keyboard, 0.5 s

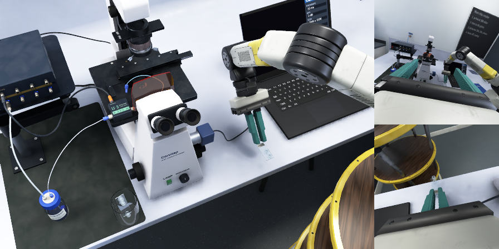R 222 975 648, 28 71 -65, -92 0 -40, 11. L 149 558 122, -28 9 96, 96 -4 28, 110. Camera 1791, 0 81 58, 100 0 0

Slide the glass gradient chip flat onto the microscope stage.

R> a38 r87 w36 e28 x3
